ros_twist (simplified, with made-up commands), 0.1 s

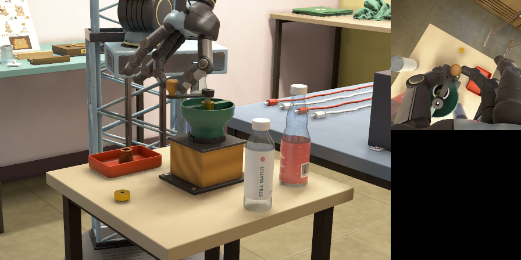R 734 -87 1052, 30 -41 -86, -69 -72 10, 20, tips 0 -23 175, 30 95 176, 0 20 177, -30 102 174. Camera 2004 -420 1318, -92 28 -27, 28 96 1

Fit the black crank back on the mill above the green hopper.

twist: {linear: {x: -0.005, y: -0.003, z: -0.024}, angular: {x: 0.10, y: -0.09, z: 0.00}}
gripper: {position: 0.005}
thumb: {thumb_x: 0.000, thumb_y: 0.000, thumb_z: 0.000}
index: {index_x: 0.000, index_y: 0.000, index_z: 0.000}
middle: {middle_x: 0.000, middle_y: 0.000, middle_z: 0.000}
ring: {ring_x: 0.000, ring_y: 0.000, ring_z: 0.000}
